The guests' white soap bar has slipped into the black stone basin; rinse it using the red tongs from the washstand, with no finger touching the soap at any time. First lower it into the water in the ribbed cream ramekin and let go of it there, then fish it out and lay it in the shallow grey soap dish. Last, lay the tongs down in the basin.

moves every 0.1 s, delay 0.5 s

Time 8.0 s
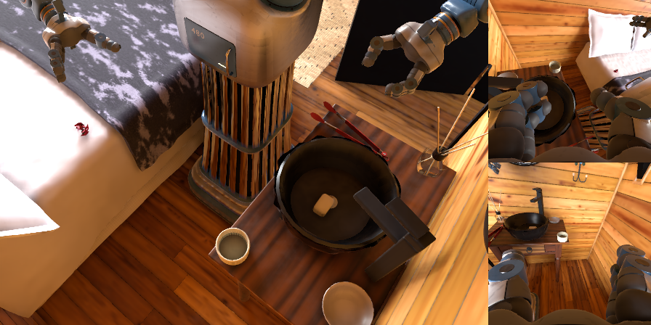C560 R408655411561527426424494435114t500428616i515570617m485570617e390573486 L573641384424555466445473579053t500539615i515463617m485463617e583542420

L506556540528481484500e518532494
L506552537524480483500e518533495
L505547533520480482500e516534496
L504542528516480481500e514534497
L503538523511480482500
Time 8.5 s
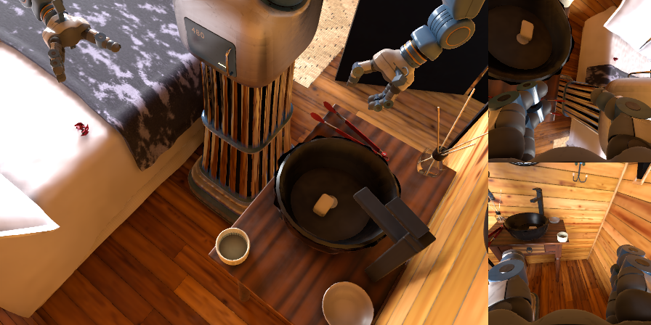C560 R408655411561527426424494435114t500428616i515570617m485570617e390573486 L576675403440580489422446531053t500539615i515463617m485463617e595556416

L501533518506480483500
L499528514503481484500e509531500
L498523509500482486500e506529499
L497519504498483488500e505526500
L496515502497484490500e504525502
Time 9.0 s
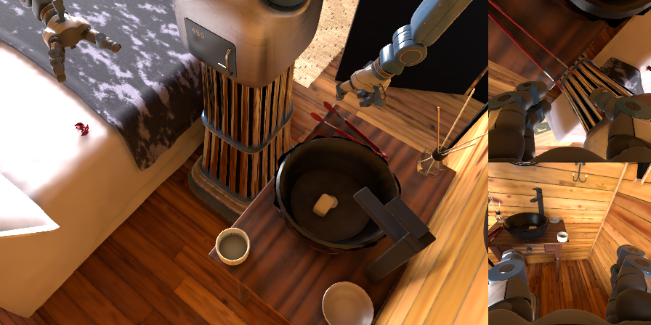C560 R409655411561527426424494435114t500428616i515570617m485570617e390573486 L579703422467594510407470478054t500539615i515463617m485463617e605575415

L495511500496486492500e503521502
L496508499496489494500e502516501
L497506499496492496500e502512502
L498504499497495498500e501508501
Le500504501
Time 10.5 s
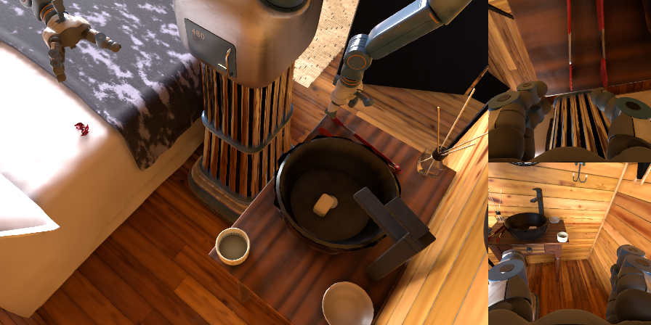C560 R409655411561527426424494435114t500428616i515570617m485570617e391573486 L576723428500600500428500430054t500539615i515463617m485463617e611600416

L509510480
L508510485500499500500
L506508490
L504505494
hold
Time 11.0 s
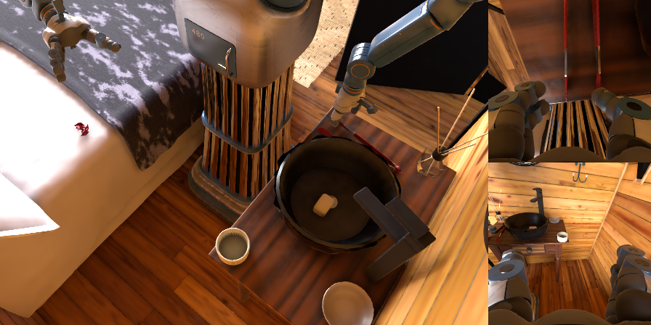C560 R409655411561527426424494435114t500428616i515570617m485570617e391573486 L578725422500600500432500426058t500540615i515460617m485460617e609601413

hold
hold
hold
L505504496
L509508492
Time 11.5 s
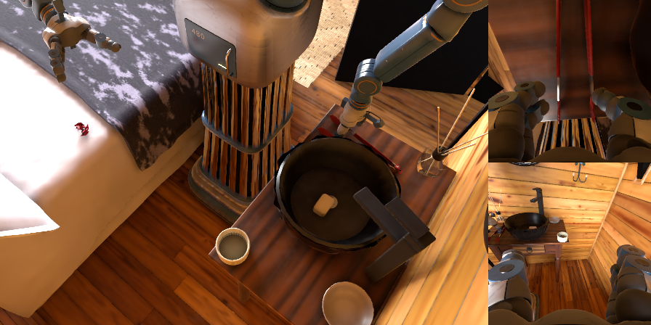C560 R409655411561527426424494435114t500428616i515570617m485570617e391573486 L582730414500600500434500425058t500541615i515460617m485460617e607603408

L510509490
L511508489
L512506490
L513505491t500500501
L511505492
L508505495
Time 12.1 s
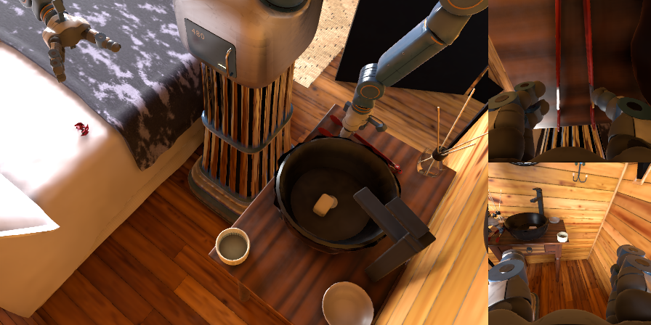C560 R409655411561527426424494435114t500428616i515570617m485570617e391573486 L584733412500600500434500425058t500541615i515460617m485460617e607604408

L505506497
L503506497
hold
hold
hold
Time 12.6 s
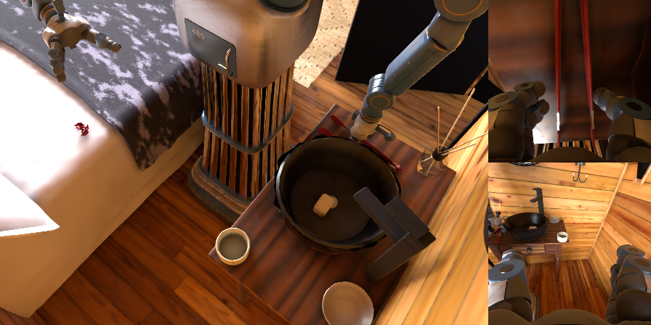C560 R409655411561527426424494435114t500428616i515570617m485570617e391573486 L590736407500600500434500425059t500542616i515460617m485460617e605605405

L501503500
L501505500
hold
hold
Lt500499500m500500501
Li500500501
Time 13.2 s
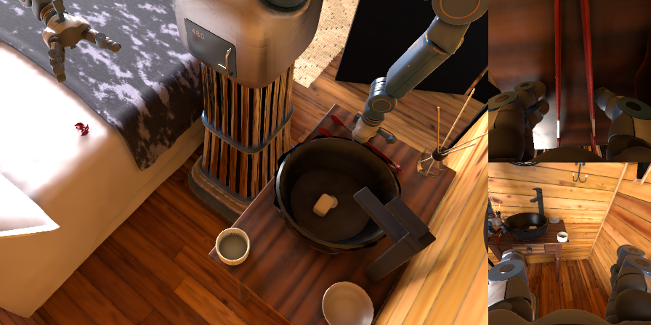C560 R408655411561527426424494435114t500428616i515570617m485570617e391573486 L591737406500600500434500425059t500541616i515460617m485460617e605607405

Lt500497500i500502501m500502501
L499502501t500491500i500508501m500508501
L499500502t500488500i500512500m500512500
Lt500501500i500513500m500512500
Li500513500m500513500
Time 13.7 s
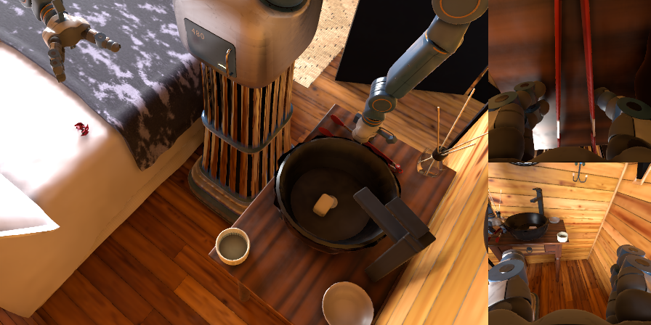C560 R408655411561527426424494435114t500428616i515570617m485570617e391573486 L591738406499600499434499425059t500541616i515460617m485460617e605607405

Li500513500m500500499
Li500513499
L498501499t500492498i500501498m500504498
Lt500486497i500502497m500509498
Lt500483496i500504496m500512497
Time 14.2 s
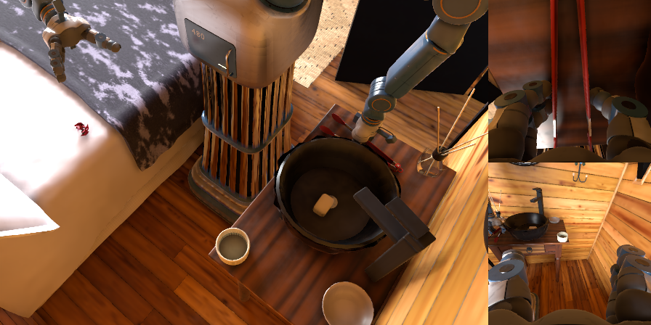C560 R409655411561527426424494435114t500428616i515570617m485570617e391573486 L591737406500600500434500425045t500537616i515471618m485468618e605607405

Lt500488497i500506496m500509497
Lt500492497i500508496m500509497
Lt500494499i500508498
Lm500506498
Lm500505499
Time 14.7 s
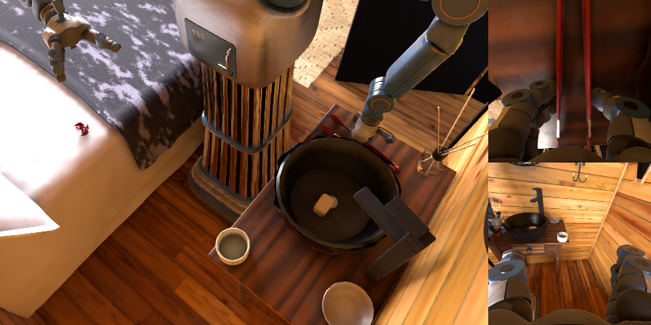C560 R409655411561527426424494435114t500428616i515570617m485570617e391573486 L591738406500600500434500425036t500534615i515477617m485474617e605607405

Lt500495498i500505498m500505499
Lt500494498i500505498m500505499
hold
Li500504499m500505499
L500498501i500505499m500505498
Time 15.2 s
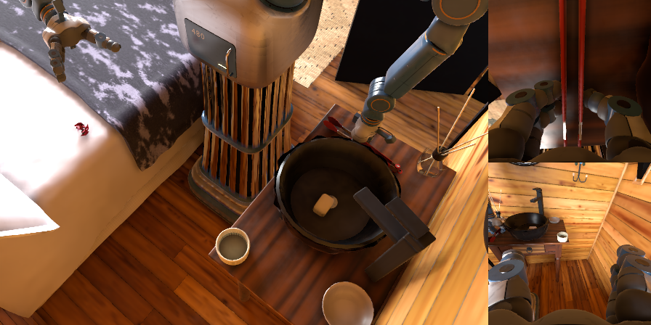C560 R409655411561527426424494435114t500428616i515570617m485570617e391573486 L591738406500600500434500425021t500526614i515484615m485482615e605607405

L497494504t500496499
L494488508t500495499m500505498
L490483514i499504498
L488480518t500495498i499504498
L486476519499501500500t500495498i500505498m500504498
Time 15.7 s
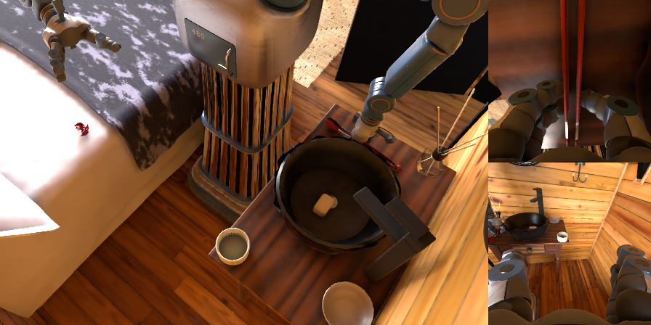C560 R409655411561527426424494435114t500428616i515570617m485570617e391573486 L591738406500600500434500425015t500523613i515486615m485485615e605607405

L487472516497502499500t500495498m501504498
L493470504492505498500
L500470490488509497500
L505472482487510496500m500504499
L507474479486510495500
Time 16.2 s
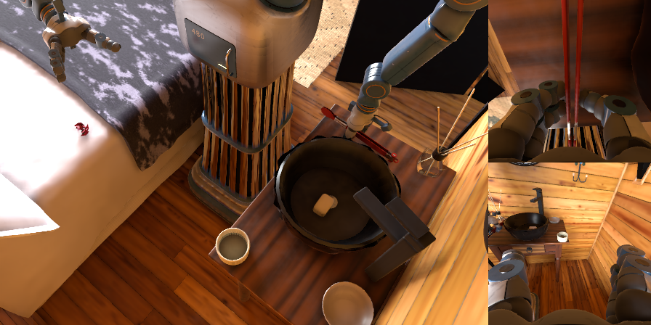C560 R409655411561527426424494435114t500428616i515570617m485570617e391573486 L586730413500600500434500425011t500521613i515488615m485487614e607602408

L508475478486511495500t500496498
L508475478486511496500t500495498m500504498
L508475479486510496500e501483513
L508475479485510496500e498483505
R500500500 L508476478485510496500i499504499m501504498e495484500
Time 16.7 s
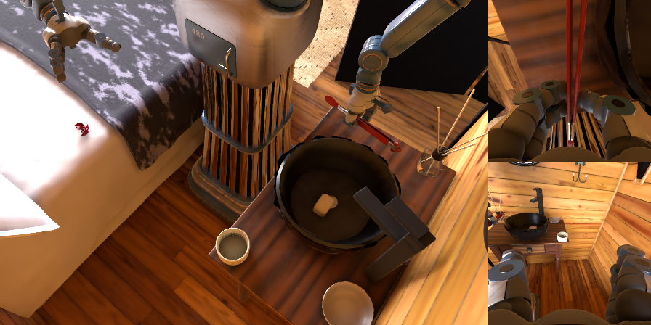C560 R409655411561527426424494435114t500428616i515570617m485570617e391573486 L584715411504599484426492433008t500520613i515490615m485488614e611589418

L507476478486510496500e493485497
L505475479486510496500e493486496
L502476481485510497500t500495498i500505498m501505498e494491495
L497478484484509498500e497496496
L493479485484508498500t500494497e499500497
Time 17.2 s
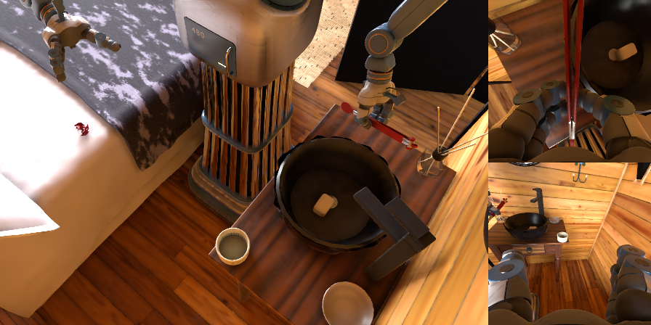C560 R409655411561527426424494435114t500428616i515570617m485570617e390572486 L589701400507590457413484453008t500520613i515490615m485489615e611579425

L490480486483508499500t500493497m501505497e501504498
L489480487483508500500e502506500
L489480488484507500500e502506499
L489480488484507499500i500506498e501507496
L489480487483508499500m501506497e502509497
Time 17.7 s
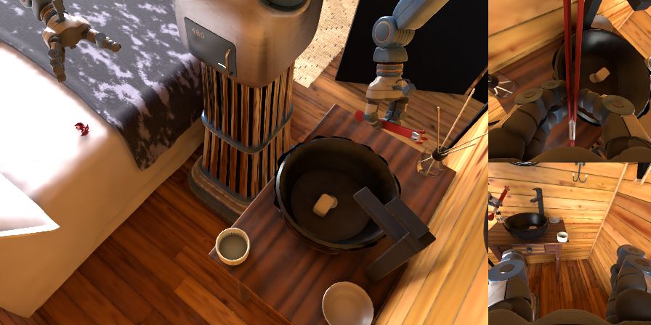C560 R409655411561527426424494435114t500428616i515570617m485570617e390573486 L590688388502572431405480477007t500520614i515491616m485490615e608573423

L489480487483508500500
L489481487484508500500
L489484488484508499500i500507498
L487493486486510499500
L486504484488512498500
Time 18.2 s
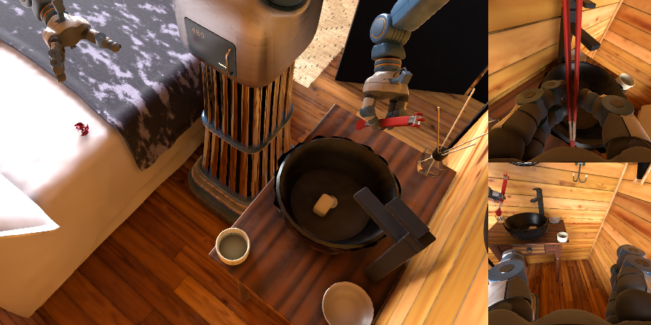C560 R409655411561527426424494435114t500428616i515570617m485570617e390573486 L584677381491548413403477497007t500520614i515491616m485490615e608575422

L486517483491515498500
L485526483493516497500
L485531483495516496500
L484531484495517496500
L484531484495517496500t500492496i500508496
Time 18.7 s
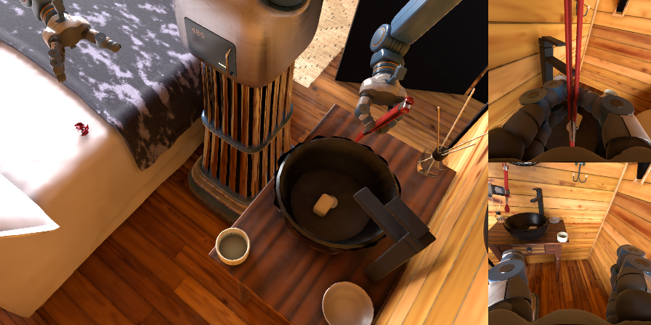C560 R409655411561527426424494435114t500428616i515570617m485570617e390573486 L578670373475522406404481521007t500520614i515491618m485490615e610582421

L485531484496515497500
L490528488497511498500
L494524493498507498500
L498520498499504499500
L500515501
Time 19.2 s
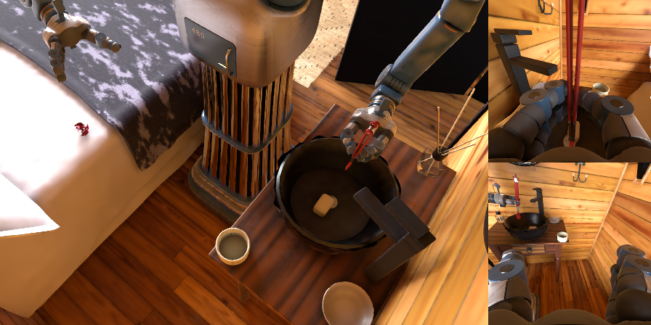C560 R409655411561527426424494435114t500428616i515570617m485570617e390573486 L569685364448513415415491551007t500520614i515492618m485490615e609600413

L501508501
hold
hold
hold
Lt500493497i500508496m500505497
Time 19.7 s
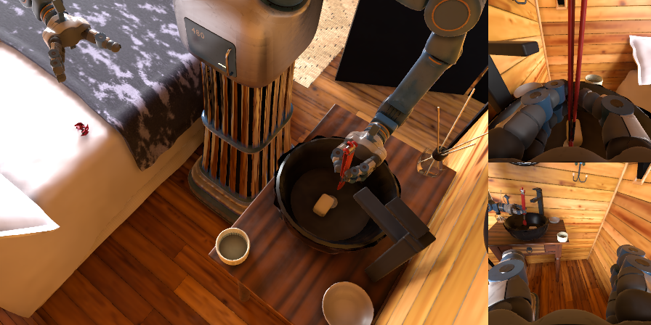C560 R409655411561527426424494435114t500428616i515570617m485570617e390573486 L565699359435511424424497565007t500520615i515492618m485490615e605615407

L501500500500499500500t500495498i500506497m500504498
L501503500500498501500t500498499i500502499m500501499
L502505500499498503500t500500499i500499499m500499500
L502506499498498503500t500501500i500495500m500499500
L501506499499498503500t500501500i500496498m500498500
L501505499499498503500t500501499i500495499m500498499
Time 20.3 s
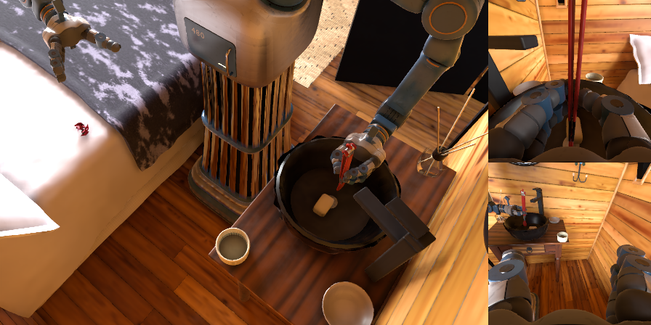C560 R409655411561527426424494435114t500428616i515570617m485570617e390573486 L566700359436511424423497564007t500521615i515492618m485490615e604617407

L501504500499498502500t500503499i500493499m500495499
L501503500t500504500i500489499m500491500
L501502500500499501500t500504500i500489498m501491500
Li500491498m501492500
Li500499499m501497500
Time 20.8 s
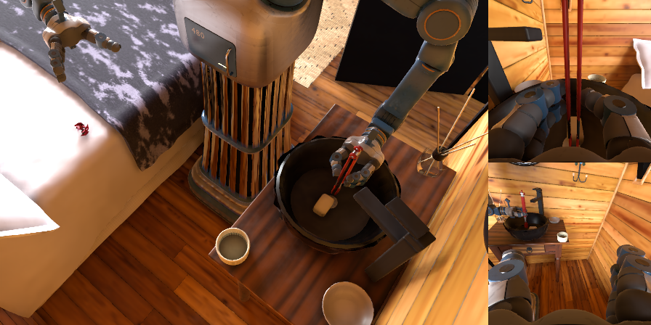C560 R409655411561527426424494435114t500428616i515570617m485570617e390573486 L566703359438507422422494562014t500524616i515488619m485487617e604622408

Lt500498499i500504500m500502500
Lm500504500
L499499500t500497500m500505500
L496498500499501497500
L493498500498502493500
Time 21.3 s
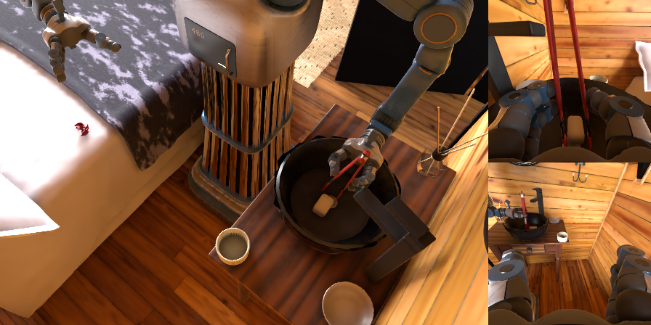C560 R409655411561527426424494435114t500428616i515570617m485570617e390573486 L567705358440505420420493560035t500531616i515474617m484474617e604625409

L492498501498502492500e502492499
L491498500499502492500
L491498496499501495500
L490498490499501498500
L490500488
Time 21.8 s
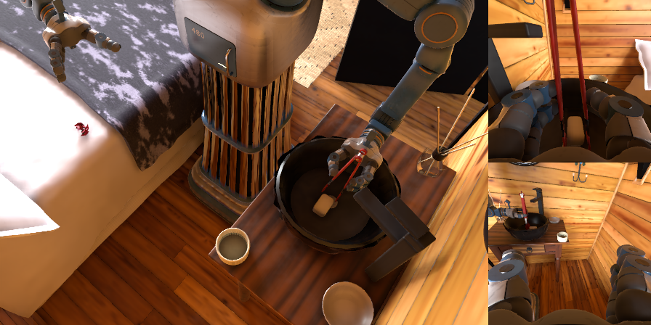C560 R409655411561527426424494435114t500428616i515570617m485570617e390573486 L565704358439506421421496561032t500531616i515477617m484476618e604624409

L490500487
L491501489
L493503492
L496505494
L498505496
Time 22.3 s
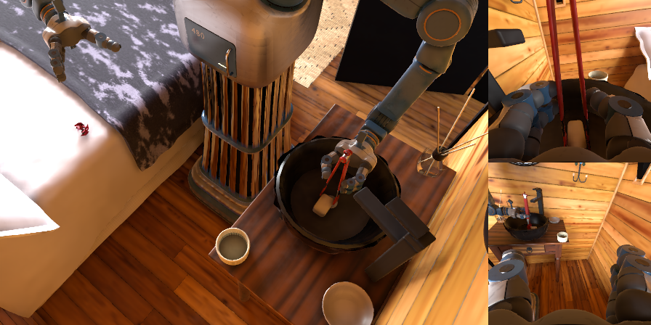C560 R409655411561527426424494435114t500428616i515570617m485570617e390573486 L560704355438510422422505563032t500531617i515477617m484476618e603621406

L499503499
hold
hold
hold
hold
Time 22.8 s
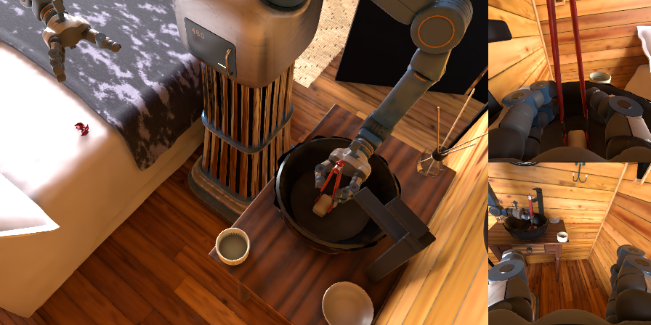C560 R409655411561527426424494435114t500428616i515570617m485570617e390573486 L557705351438510422422505563032t500531617i515477617m484476618e601623403

L501499501t500495498i501504499m501504498
L502499502t500491497i501507498m501507497
Lt500487495i501510496m500511495
L501500501i501510496
Lt500488495
hold
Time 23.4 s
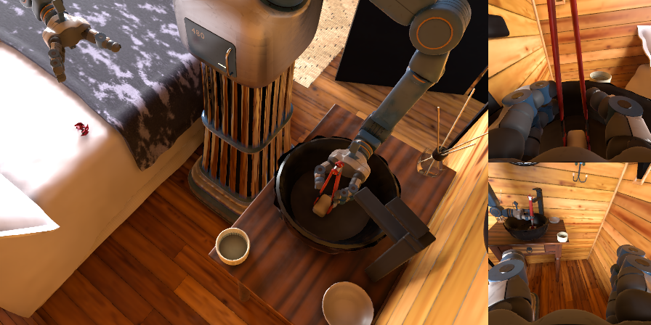C560 R409655411561527426424494435114t500428616i515570617m485570617e390573486 L556706350438510422422505563032t500531617i515477617m484476618e600624403

hold
hold
hold
hold
hold
L500489501
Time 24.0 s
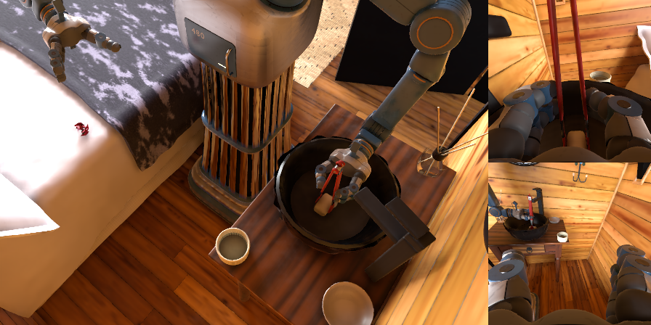C560 R409655411561527426424494435114t500428616i515570617m485570617e390573486 L557706351438510422422505563029t500529616i515478617m484477617e600624403

L499479501500499500500
L495474504500493500500
L489473509500487500500
L486475512500484500500
L485478512500482500500
L484480512500481500500
L483480512500481500500
L484480512499482500500e502520512
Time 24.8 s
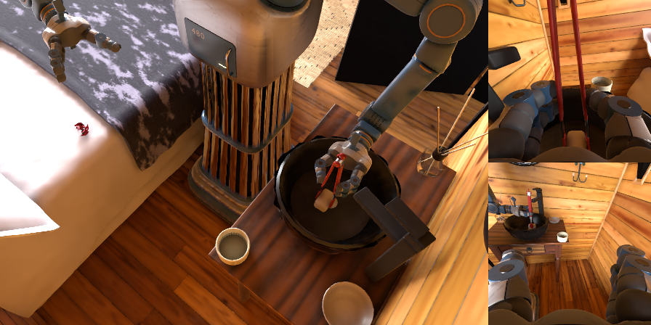C560 R409655411561527426424494435114t500428616i515570617m485570617e390573486 L555698352444511418418505557029t500529616i515478618m484477617e603618404

L484480512499482500500e500524510
L484480511500481500500
L483481507500481500500
L482483493500484500500m500511494
L482485477500487500500
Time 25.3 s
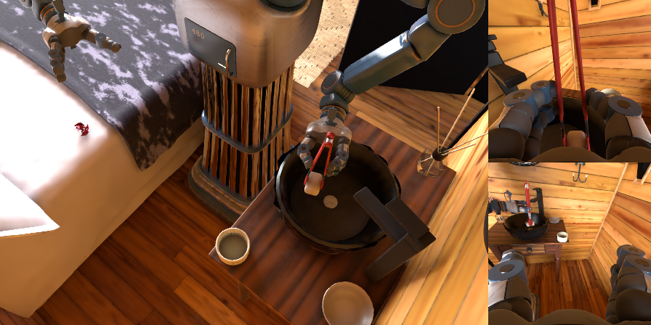C560 R409655411561527426424494435114t500428616i515570617m485570617e390573486 L546686359475511404403505526029t500529616i515478618m484477617e606617410

L483488463499491500500
L484490456499493500500
L484491454500494501500
L484492454500495501500
L484492454500495500500
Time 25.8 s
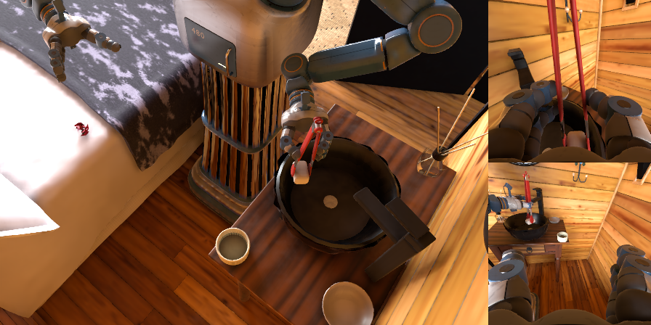C560 R409655411561527426424494435114t500428616i515570617m485570617e390573486 L537676359508511401400505493029t500529616i515478618m484477617e602632411

L483492454500495500500
L478497459500495500500e469508479
L471504467500496500500
L465514483
L460522497499501500500
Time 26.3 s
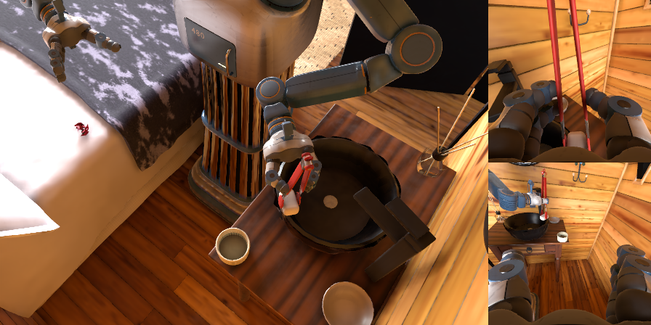C560 R409655411561527426424494435114t500428616i515570617m485570617e390573486 L529672337520511403402504481029t500529616i515478618m484477617e590637398

L458526504499502500500
L459525505500502501500
L466523504
L475521503500501500500
L487519502
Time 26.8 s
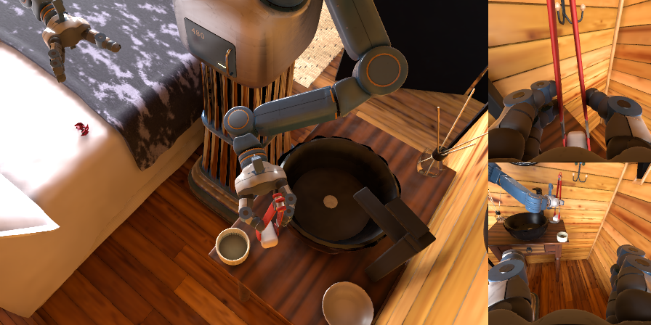C560 R408655411561527426424494435114t500428616i515570617m485570617e390573486 L513674318528511405404505473029t500529616i515478618m484477617e572642387

L497515501500501500500
L501508501
hold
hold
L500499500
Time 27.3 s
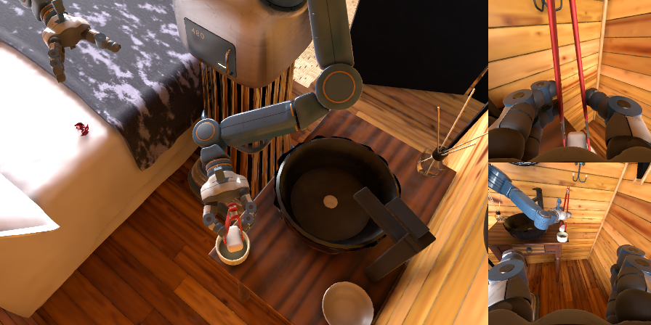C560 R408655411561527426424494435114t500428616i515570617m485570617e390573486 L495688320526511404403504475029t500529616i515478618m484477617e553652385

L500500500
L500504502
L500509504
L500514503499500500500
L500517502
L500518501e490502500
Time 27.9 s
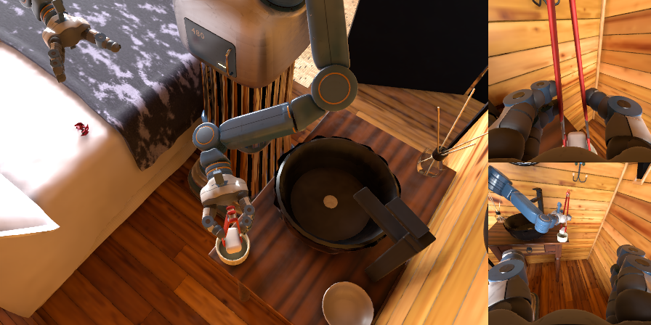C560 R408655411561527426424494435114t500428616i515570617m485570617e390573486 L495691320525511404403504475029t500529616i515478618m484477617e551653386

L500518500e490500499
L500514500e492501499
L500511501e494501499
L501508501e494499498
L500506500e494498498
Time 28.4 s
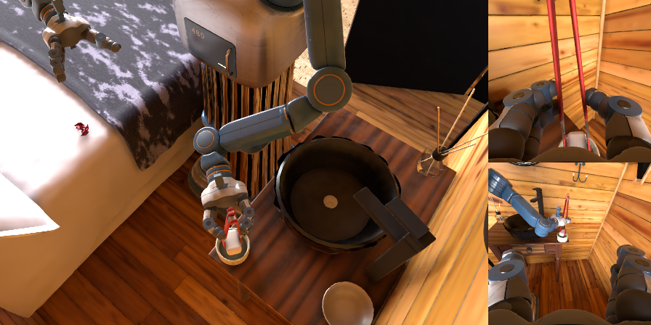C560 R409655411561527426424494435114t500428616i515570617m485570617e390573486 L495697321525510404403504475029t500529616i515478618m484477617e549656387

L500504500
hold
hold
hold
hold
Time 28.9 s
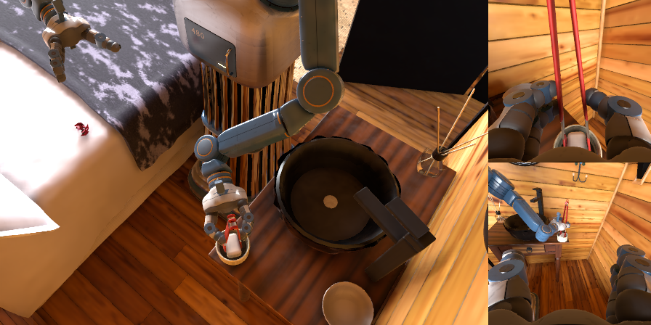C560 R408655411561527426424494435114t500428616i515570617m485570617e390573486 L495705321525510404403504475029t500529616i515478618m484477617e544656387

Lt500490496i502508497m501510496
Lt500493498i502506498m501508497
Lt500495498i501505498m501506497
Lt500496499i501504499m500505498
Lt500497499i501503499m500504498
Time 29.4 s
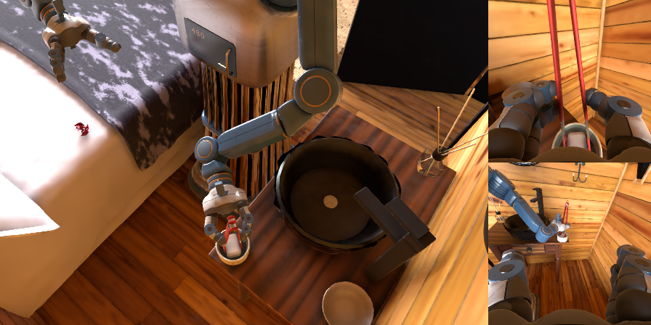C560 R409655411561527426424494435114t500428616i515570617m485570617e390573486 L495706321525510404403504475029t500529616i515478618m484477617e543656387

Lm500503499
Lt500497499i501502499
Lm500502499
Lt500498499i500502499
hold
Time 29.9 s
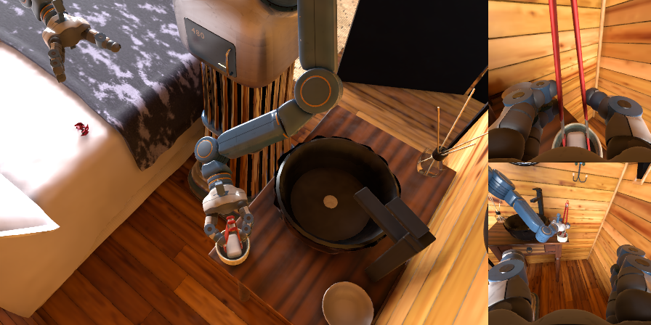C560 R409655411561527426424494435114t500428616i515570617m485570617e390573486 L495706321525510404403504475030t500530616i515478618m485477617e544656387

hold
Lt500499500i500501500m500501500
Lt500499500i501500500m500500501
Lt500501500i500499500m500499500
Lt500501500i500499500m500499500
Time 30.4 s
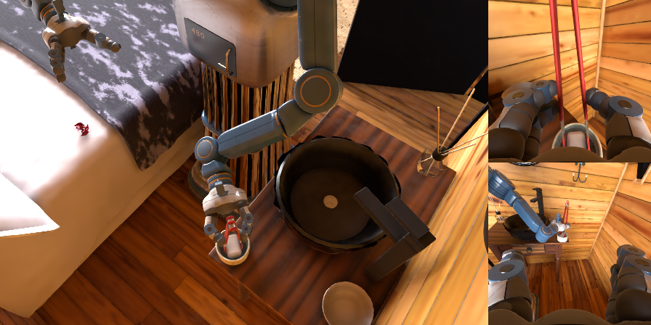C560 R409655411561527426424494435114t500428616i515570617m485570617e390573486 L495706321525510404403504475031t500531616i515478618m484476617e543656387

hold
Lm500500499
hold
hold
Lt500498499i501501499
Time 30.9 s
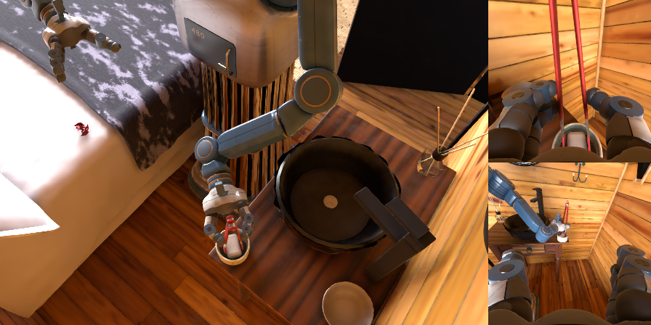C560 R409655411561527426424494435114t500428616i515570617m485570617e390573486 L495706321525510404403504475033t500532616i515477618m484476618e544656387

Lm501502499
hold
Lt500497499
Lm501503499
hold
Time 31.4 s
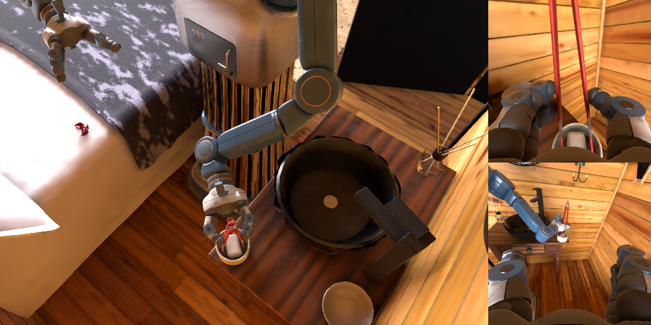C560 R409655411561527426424494435114t500428616i515570617m485570617e390573486 L495706321525510404403504475037t500534617i515475618m484473618e544656387

Li501502499
Lt500499500i501500499m500501499
hold
hold
Lt500499500m500501500
